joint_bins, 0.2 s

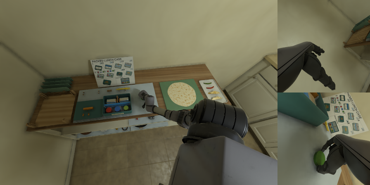R joints -10 20 67 -31 -28 43, 376 -518 31, -4 -37 -93, 96 -28 7, 31, tips 13 12 124, 23 71 126, 5 43 69, -11 40 61, -27 38 55. L joints -32 7 139 153 41 -159, 386 238 296, 52 30 -80, -83 -7 -56, 96, tips 15 12 123, 26 -105 124, 5 -106 125, -16 -106 122, -40 -102 103. Torso joints 795. Base. Camera 191 -60 952, 23 -45 -86, -89 -46 0

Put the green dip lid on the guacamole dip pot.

118 134 158 152 111 106 42 128 129 128 128 128 128 128 128 126 128 128 127 128 128 127 128 128 128 128 128 128 255 128 128 128 128 128 128 128 128 128 128 128 128 128 128 128 128 128 128 128
